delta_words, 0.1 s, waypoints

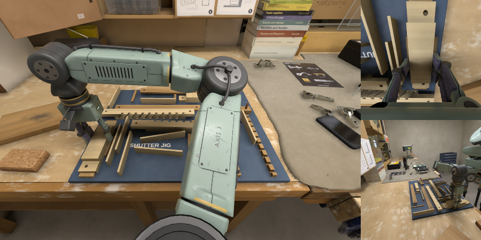R -264 385 321, 1 100 0, -100 1 0, 49. Base. Head 0 44. Camera 431, 0 69 72, 100 0 0

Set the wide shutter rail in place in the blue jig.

R right 0 tipright 1 close 13 B500500500 E500500
